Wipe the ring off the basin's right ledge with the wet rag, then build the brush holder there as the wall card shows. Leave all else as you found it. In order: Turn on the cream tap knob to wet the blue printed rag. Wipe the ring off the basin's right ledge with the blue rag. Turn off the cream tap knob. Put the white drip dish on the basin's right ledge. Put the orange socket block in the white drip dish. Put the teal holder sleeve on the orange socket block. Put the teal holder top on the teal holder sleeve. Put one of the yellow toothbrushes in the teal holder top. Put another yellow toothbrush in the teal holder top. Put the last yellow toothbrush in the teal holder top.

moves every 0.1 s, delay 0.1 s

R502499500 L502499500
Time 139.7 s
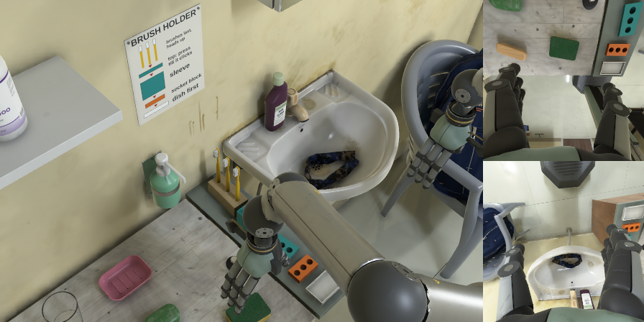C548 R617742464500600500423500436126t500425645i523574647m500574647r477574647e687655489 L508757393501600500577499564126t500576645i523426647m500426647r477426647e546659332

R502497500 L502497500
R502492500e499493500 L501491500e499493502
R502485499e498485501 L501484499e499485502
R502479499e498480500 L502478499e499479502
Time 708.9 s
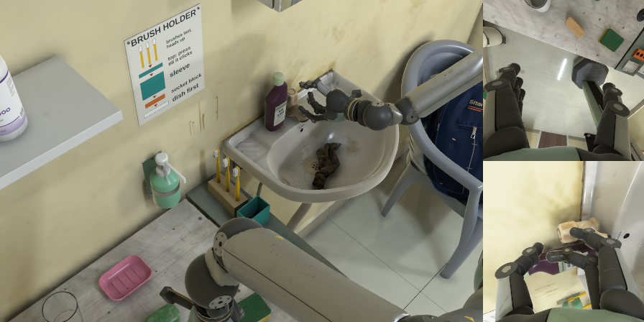C548 R546764544428531562523595480008t500458645i523518646m500484621r477522647e662701524 L488726343501600501551499586126t500576645i523426647m500426647r477426647e544628298

hold
hold
hold
hold
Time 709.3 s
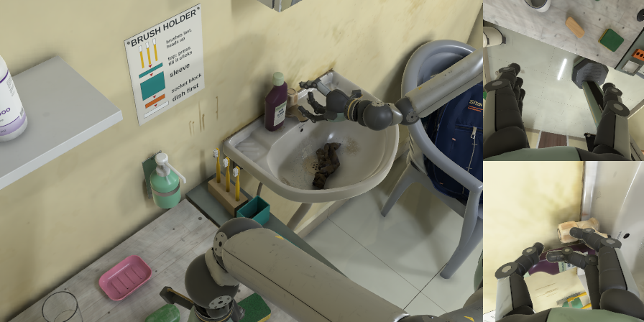C548 R546764544428531562523595480008t500458645i523518646m500484621r477522647e662701524 L488726343501600501551499586126t500576645i523426647m500426647r477426647e544628298

hold
hold
hold
hold
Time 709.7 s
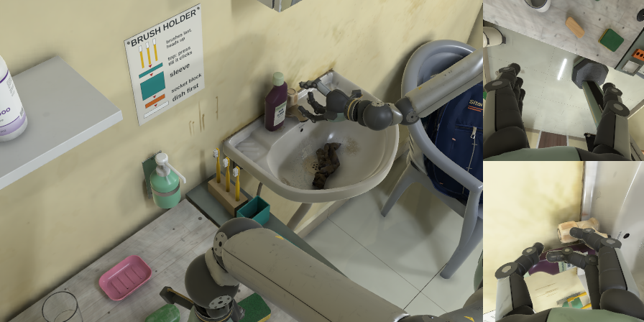C548 R546764544428531562523595480008t500458645i523518646m500484621r477522647e662701524 L488726343501600501551499586126t500576645i523426647m500426647r477426647e544628298

hold
hold
hold
hold
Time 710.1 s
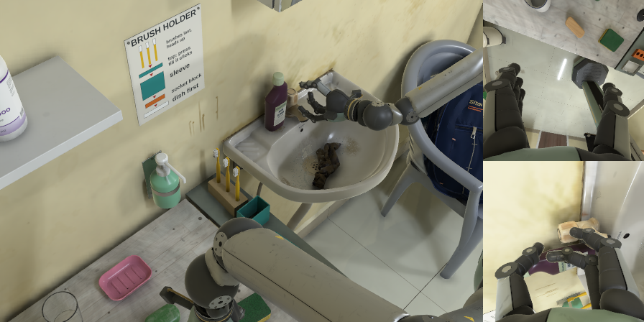C548 R546764544428531562523595480008t500458645i523518646m500484621r477522647e662701524 L488726343501600501551499586126t500576645i523426647m500426647r477426647e544628298

hold
hold
hold
hold
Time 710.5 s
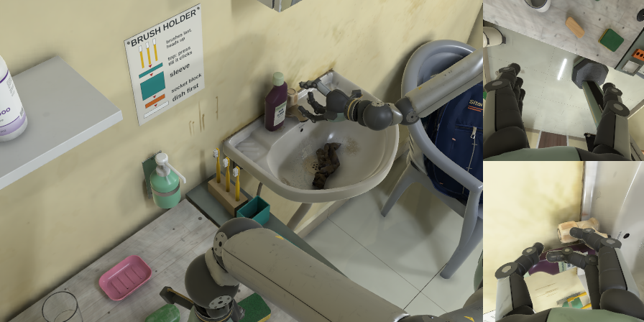C548 R546764544428531562523595480008t500458645i523518646m500484621r477522647e662701524 L488726343501600501551499586126t500576645i523426647m500426647r477426647e544628298

hold
hold
hold
hold
